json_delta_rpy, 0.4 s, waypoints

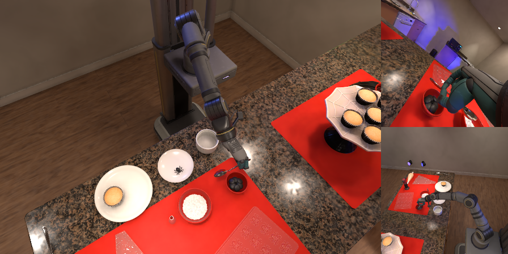R 632 -207 101, 29 7 -96, 95 -16 27, 0, tips 15 33 88, 16 43 91, 5 37 53. Camera 786 -526 821, -44 30 -85, 55 84 2

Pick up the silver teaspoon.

{"arm": {"position": {"x": -34.3, "y": 109.9, "z": -11.3}, "rotation": {"roll": -7.4, "pitch": -4.0, "yaw": 5.5}, "thumb": {"thumb_x": 2.5, "thumb_y": 13.9, "thumb_z": -8.9}, "index": {"index_x": 4.1, "index_y": -16.5, "index_z": -15.0}, "middle": {"middle_x": 0.0, "middle_y": -0.5, "middle_z": 0.7}}}
